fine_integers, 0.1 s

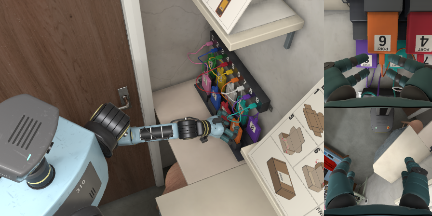R 331 -83 565, 0 0 -100, 0 100 0, 112, tips 19 -66 131, 19 66 131, -19 66 131, -19 -66 131. L 351 602 163, 62 69 -37, -74 67 0, 34, tips 18 25 109, 19 -25 110, -19 -25 110, -19 25 110. Base. Camera 502 -124 1240, -34 50 -80, 87 49 -6
33056,-8290,56460,-2,-31390,10,11170,1856,-6585,13116,1857,6570,13121,-1857,6570,13121,-1857,-6569,13121,35113,60207,16296,-8152,18198,5439,3425,1847,2510,10934,1857,-2535,10960,-1857,-2535,11007,-1857,2534,11007,0,0,0

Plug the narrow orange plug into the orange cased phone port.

33062,-8135,56460,-2,-31399,4,11170,1856,-6583,13117,1857,6567,13123,-1857,6567,13123,-1857,-6567,13123,34968,59970,15998,-8138,18217,5399,4118,1847,3010,11434,1857,-3035,11460,-1857,-3035,11407,-1857,3034,11407,13,18,-4
